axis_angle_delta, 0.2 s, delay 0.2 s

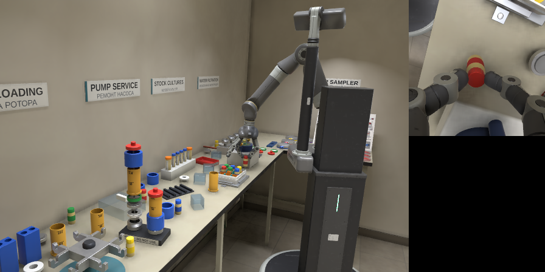R 231 395 98, 0 4 -100, 6 100 4, 19, tips 0 -23 176, 30 100 174, 0 19 178, -30 101 174. Base. Camera -1536 546 595, 97 5 -22, 6 -100 3

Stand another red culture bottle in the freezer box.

position: -5.8 3.3 5.4; rotation: 0.05 -0.02 -1.00 2.8; gripper: 0.4; thumb: 0.0 0.9 -0.3; index: 0.0 -0.4 0.1; middle: 0.0 -1.4 -0.5; ring: 0.0 -0.6 0.3
base: 0.0 0.0 0.0
